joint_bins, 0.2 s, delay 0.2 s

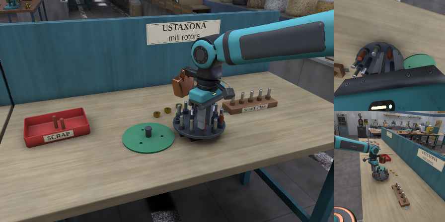R joints 8 -9 117 0 72 0, 547 -64 881, 0 0 -100, 13 99 0, 22. Base. Camera 225 545 1294, 53 -70 -48, -79 -61 0

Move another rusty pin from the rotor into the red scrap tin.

128 128 128 128 128 128 1 128 128 128
